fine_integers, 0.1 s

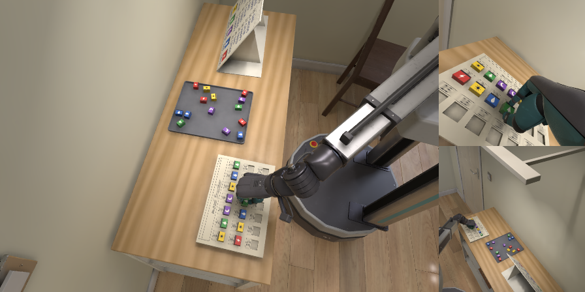R 489 500 45, 2 0 -100, 100 8 1, 0, tips 16 34 123, 15 64 122, 7 32 70, -8 29 64, -17 31 57. Base. Camera 496 779 855, 14 -47 -87, -95 -31 1
48944,49978,4464,21205,22984,104,0,1576,3432,12259,1549,6382,12245,707,3207,6996,-817,2854,6415,-1727,3080,5660,0,0,0

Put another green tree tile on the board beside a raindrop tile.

48991,50018,4033,21200,22993,111,0,1576,3832,12159,1549,6082,12245,703,3204,6978,-861,2870,6253,-1657,3086,5738,1,0,0
